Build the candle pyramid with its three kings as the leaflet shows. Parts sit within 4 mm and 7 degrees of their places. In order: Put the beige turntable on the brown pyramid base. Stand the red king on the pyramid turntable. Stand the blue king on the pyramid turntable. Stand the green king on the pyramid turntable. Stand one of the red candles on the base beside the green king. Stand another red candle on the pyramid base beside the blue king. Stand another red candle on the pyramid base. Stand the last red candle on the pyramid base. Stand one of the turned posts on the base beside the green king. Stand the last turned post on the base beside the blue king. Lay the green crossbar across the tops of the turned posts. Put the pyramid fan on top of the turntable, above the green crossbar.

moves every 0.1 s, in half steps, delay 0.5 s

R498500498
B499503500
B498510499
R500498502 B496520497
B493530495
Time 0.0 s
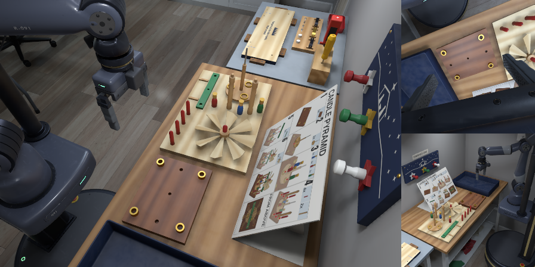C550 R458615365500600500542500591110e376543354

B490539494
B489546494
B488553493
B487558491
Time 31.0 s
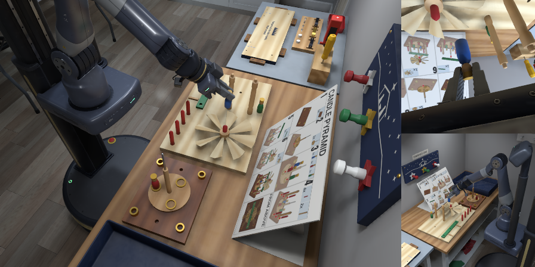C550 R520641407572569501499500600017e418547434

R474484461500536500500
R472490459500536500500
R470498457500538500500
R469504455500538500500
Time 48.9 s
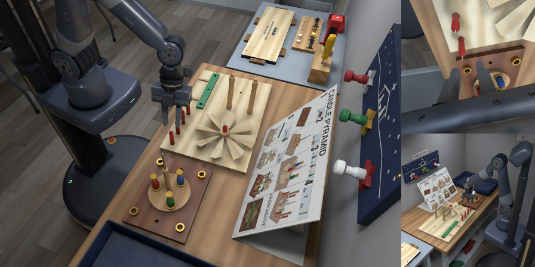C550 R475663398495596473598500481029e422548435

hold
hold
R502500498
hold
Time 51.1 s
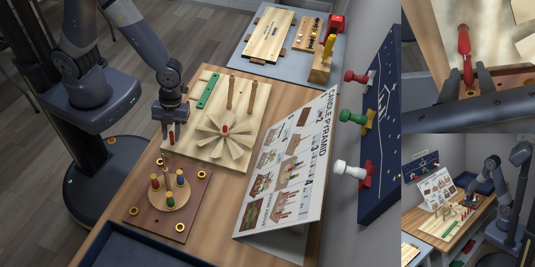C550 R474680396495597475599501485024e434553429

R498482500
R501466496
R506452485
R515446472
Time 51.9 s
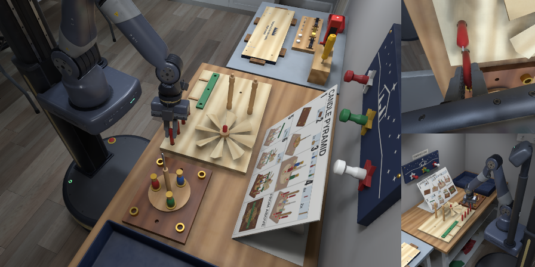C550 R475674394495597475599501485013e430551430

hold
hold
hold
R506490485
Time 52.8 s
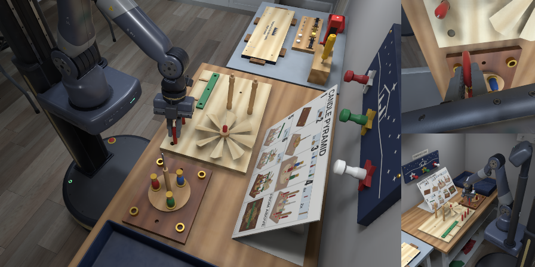C550 R479665387495597475599501485013e427550429

R542480414498500498500
R538484411
R531488410
R523492404498500500500
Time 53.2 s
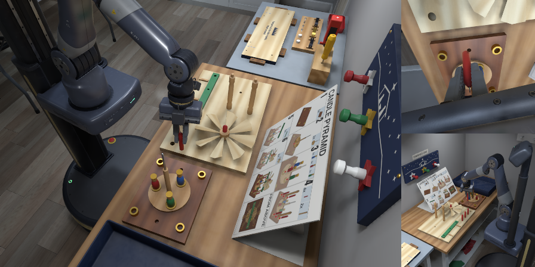C550 R486659373495597475599501485013e431553424

R505502406
R489510405
R471522412498500498500
R462530423
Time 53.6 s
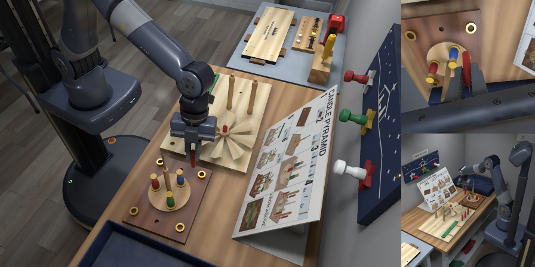C550 R495655354496597475599500485013e438560414

R457534439
R461536455
R472534473
R482528485
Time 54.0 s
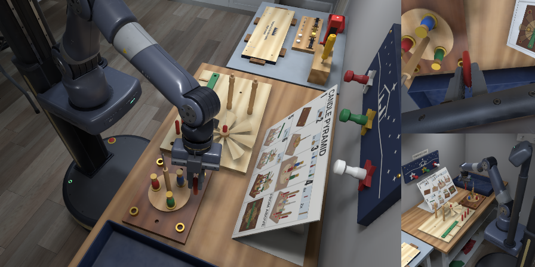C550 R492659332496597474599500485013e440567402

R491516494
hold
hold
hold
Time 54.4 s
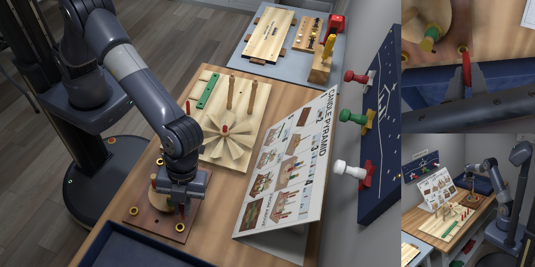C550 R485667322496596474599500485013e439571395

hold
hold
R498498502
R497498504
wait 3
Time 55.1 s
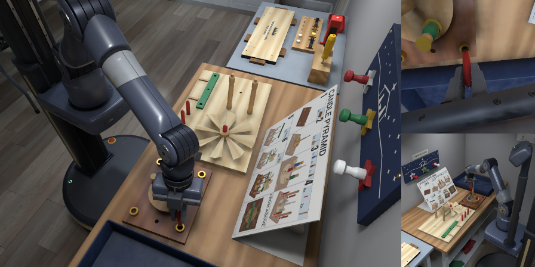C550 R485668322496596474599500485013e439572394

R498500500
R498504498
R498508498
R496510499
R496510499
R498510500
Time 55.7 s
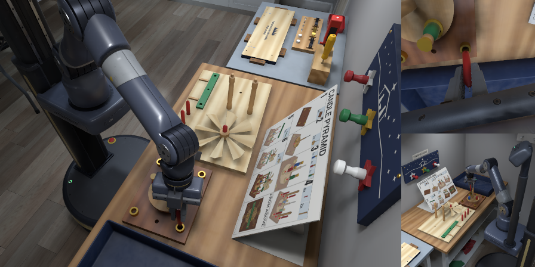C550 R485668322496596474599500485013e439572394

R500508502
R500510502
R498510502
R498510502
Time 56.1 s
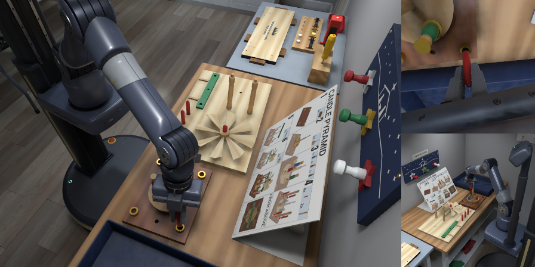C550 R484671322496596474599500485013e439573394

R498510502
R498512502
R498512502
R498512502
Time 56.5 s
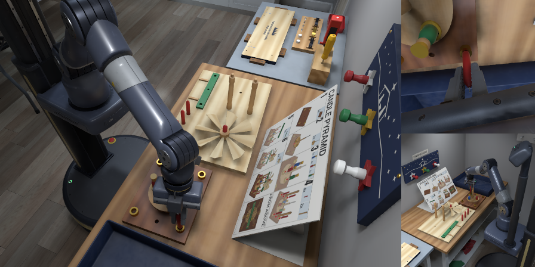C550 R484673322496596474599500485013e440574393

R497510504
hold
R500502502502500500500
R500502502
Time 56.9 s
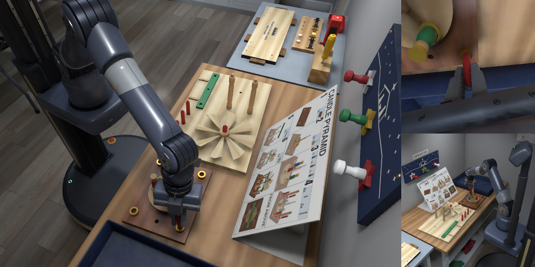C550 R484675321496596473599499485013e440575392

hold
R498498502500500500500
hold
hold
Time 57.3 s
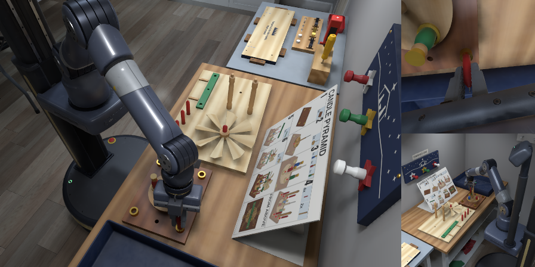C550 R484676321496596474599500485013e440575392

hold
R498498502500500500512
hold
R500498500
hold
R499492504
R498474510500500498500
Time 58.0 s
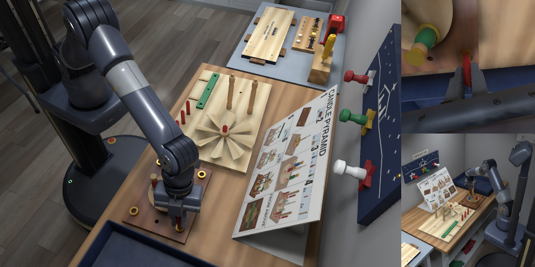C550 R484676322496596474599500485016e440575392

R499450516
R502426523500496500500
R504408529500492500503
R504402537500488500500
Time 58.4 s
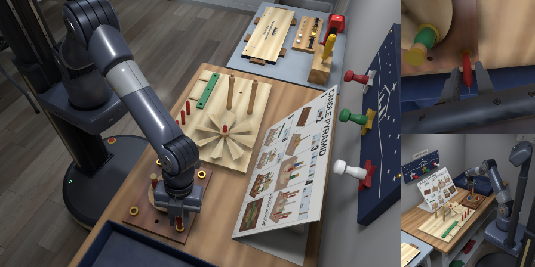C550 R484676322496596474599500485025e440575392

R505404545500484500500
R505410556502480500500
R506418566502476500500
R506428580500472500500
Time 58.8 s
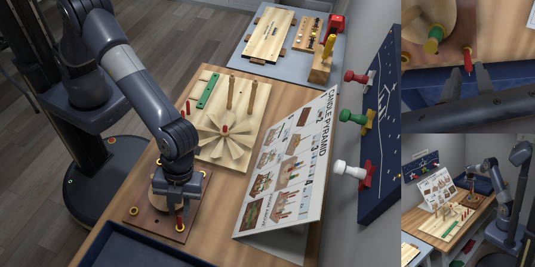C550 R485658327498596474599499489028e437567399

R502448591500470500500
R500468603500468500500
R496490605500470502500
R494510604502470502500
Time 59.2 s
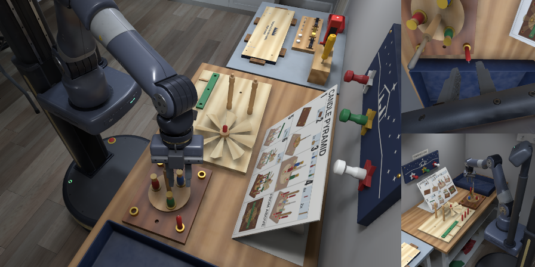C550 R487641338501597474600499503028e430557410

R490524604502472500500
R486534599500474498500
R485542597500474500500
R481550594502476500500
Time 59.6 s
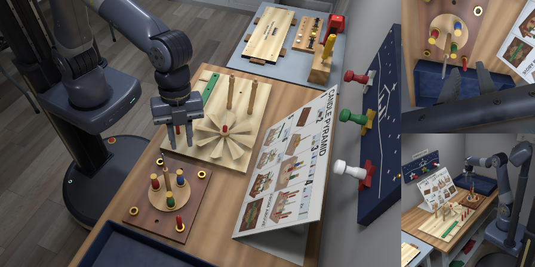C550 R487634360507596474597500526028e421549425

R480554586502478500500
R476558585502478500500
R475560581502480500500
R474562573502482500500
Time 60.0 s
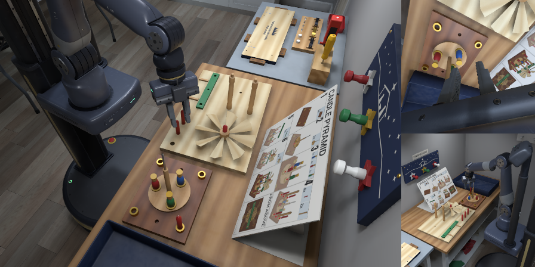C550 R484641382512596476589500545028e414545434

R480556560500482500500
R485546544500482500500
R490532525502486500500
R494516511
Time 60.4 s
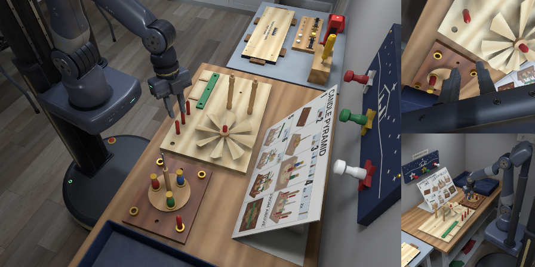C550 R480654401515597479581500559028e411545439

hold
hold
hold
hold
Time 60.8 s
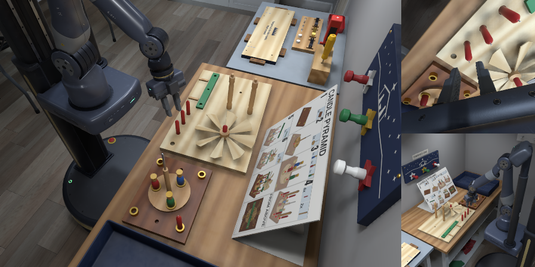C550 R477665411518597481572501569028e413545439

hold
R501500496
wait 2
R498500500
hold
R498502500
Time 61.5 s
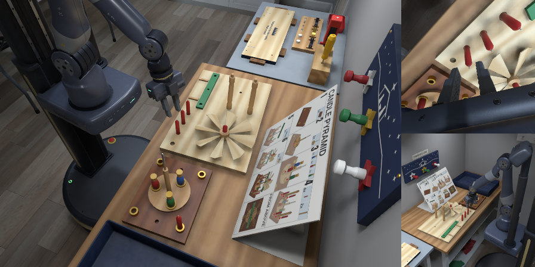C550 R477665411518597481572500569028e414545439

R503518496498500498500
R507538493
R508552489
R508556489
R507544491
R505532493
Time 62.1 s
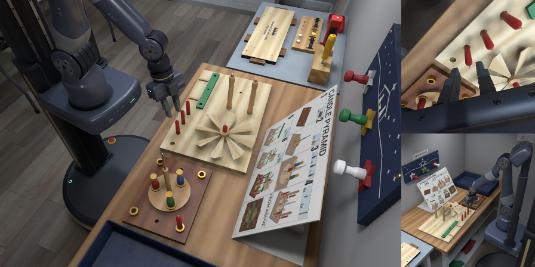C550 R477666411518597481572500569028e415545439

R503518494
hold
hold
R498498500500500500479
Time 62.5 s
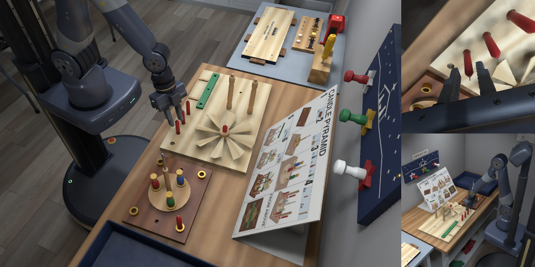C550 R479677409518596481572500569028e427549434

hold
hold
hold
hold
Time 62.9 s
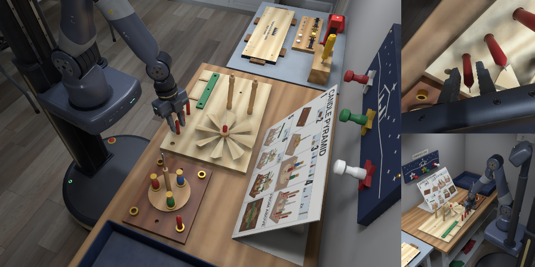C550 R480680408519596481572500569028e430551433

hold
R498498500
R498486500
R500468500
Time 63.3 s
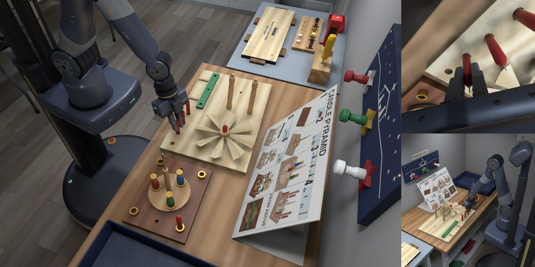C550 R480680408518596481572500569013e430550433

R504454488
R508448473
R512452461
R514462460
R508480473
hold
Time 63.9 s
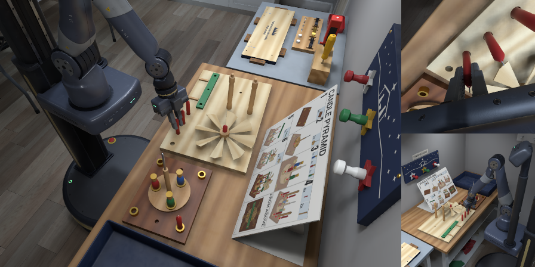C550 R480676408518596481572500569013e424548435

hold
hold
hold
R507490481
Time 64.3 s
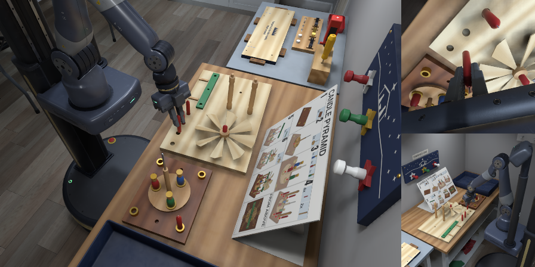C550 R482666400518596481572500569013e420547434

R515482458
R525482433500498500500
R533486418
R541498409
R545510410
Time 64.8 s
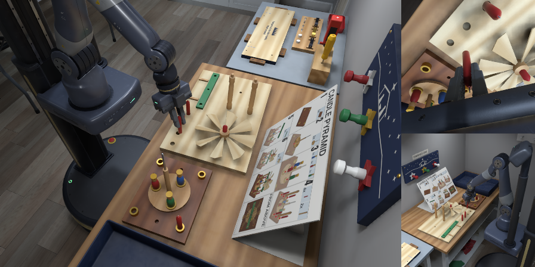C550 R482666399518596481572500569013e420547434

R544516414
R538518427
R529518446
R518518464
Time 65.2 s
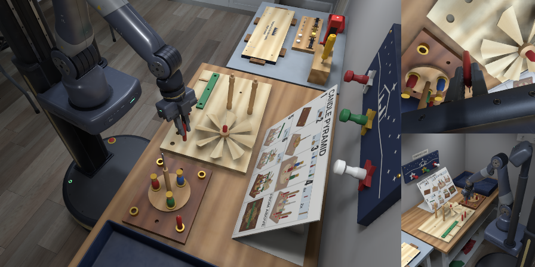C550 R489663384518596481572500570013e426550426

R507510483
R501502494
hold
hold
